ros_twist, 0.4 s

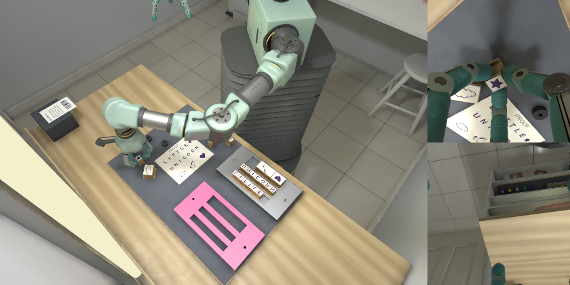R 423 -158 236, 0 0 -100, 0 100 0, 142, tips 0 -82 147, 71 41 147, -71 41 147. L 585 425 56, 0 0 -100, 56 -83 0, 16, tips 0 14 146, 15 -7 147, -15 -8 146. Base. Camera 383 967 882, -6 -57 -82, -99 13 -1

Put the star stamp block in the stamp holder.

right_twist: {linear: {x: 0.000, y: 0.000, z: 0.000}, angular: {x: 0.00, y: 0.00, z: 0.00}}
right_gripper: {position: 0.142}
right_thumb: {thumb_x: 0.000, thumb_y: 0.000, thumb_z: 0.000}
right_index: {index_x: 0.000, index_y: 0.000, index_z: 0.000}
right_middle: {middle_x: 0.000, middle_y: 0.000, middle_z: 0.000}
left_twist: {linear: {x: -0.155, y: 0.080, z: 0.086}, angular: {x: 0.00, y: 0.00, z: 1.23}}
left_gripper: {position: 0.001}
left_thumb: {thumb_x: 0.000, thumb_y: 0.000, thumb_z: 0.000}
left_index: {index_x: 0.000, index_y: 0.000, index_z: 0.000}
left_middle: {middle_x: 0.000, middle_y: 0.000, middle_z: 0.000}
cmd_vel: {linear: {x: 0.000, y: 0.000}, angular: {z: 0.000}}
